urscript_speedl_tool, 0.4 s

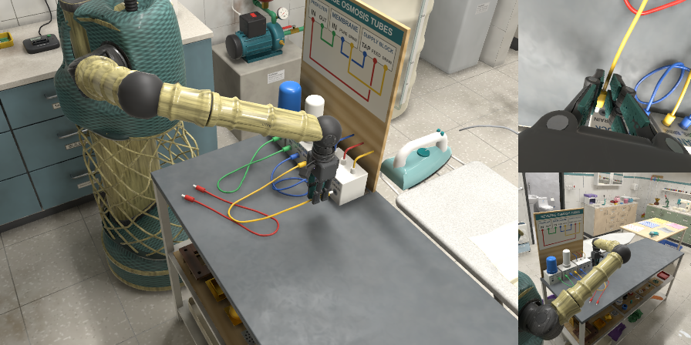R 182 1040 1083, 0 100 0, -45 0 90, 14. Camera 1122, 0 66 75, 100 -1 0

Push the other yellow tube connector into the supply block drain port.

speedl(in_tool([-0.029, 0.035, 0.056, 0.01, 0.00, -0.13]), a=5)
rq_move(255)
